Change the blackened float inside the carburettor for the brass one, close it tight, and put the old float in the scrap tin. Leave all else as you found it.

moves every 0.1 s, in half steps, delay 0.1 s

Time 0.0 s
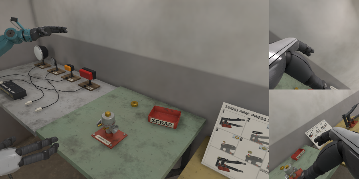C528 R437584341518532593598492484096t515488623i521606624m504606625e427509293 L400549498586495449449502414096t515512623i521394624m504394625e293587466

hold
B500498502
B500491506
B500482512
B501473517
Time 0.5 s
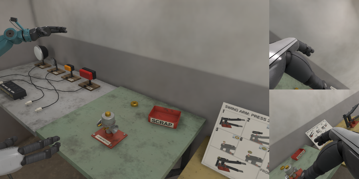C528 R438584341517532593598491485096t515488623i521606624m504606625e429509293 L400549498587495450450502413096t515512623i521394624m504394625e293587465

B501464523
B501456528
B502450532
B502445536
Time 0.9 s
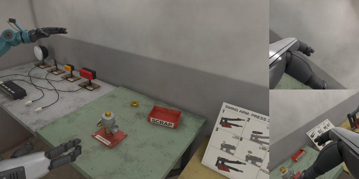C528 R453584337510532594599492492096t515488623i521606624m504606625e446509290 L403549491590495457457502410096t515512623i521394624m504394625e298587452

B503440540
B503436542
B503434543
B503433544
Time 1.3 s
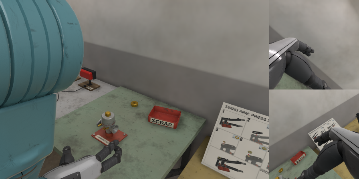C528 R478584335498532595600492505096t515488623i521606624m504606625e475509287 L409549481595495468469502405096t515512623i521394624m504394625e309587430

B503432545
B503433544
B503436542
B503439540
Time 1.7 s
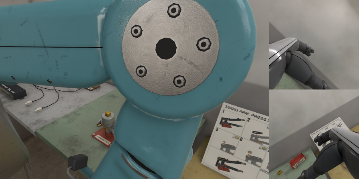C528 R505584336485532594598492518096t515488623i521606624m504606625e508509288 L417549471598495482482502402096t515512623i521394624m504394625e324587407

B503443538
B502449534
B501455529
B501462525
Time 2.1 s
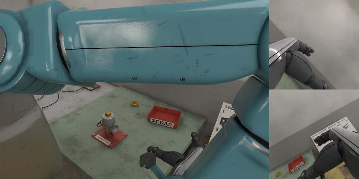C528 R527584340475532591595492529096t515488623i521606624m504606625e536509293 L424549464600495493493502400096t515512623i521394624m504394625e340587390

B501470520
B501479514
B500488508
hold
